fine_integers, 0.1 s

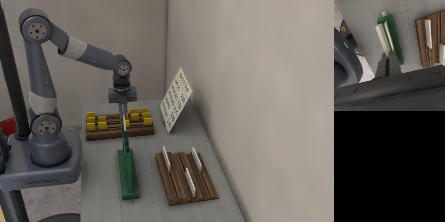R 359 65 276, 0 -1 -100, 100 0 0, 5. Base. Camera 295 -1202 1135, 16 82 -55, 98 -18 2
35897,6524,27611,22179,22190,-78,472,0,0,0

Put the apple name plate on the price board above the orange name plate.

35839,6568,25839,22171,22191,-69,0,1,5,-1
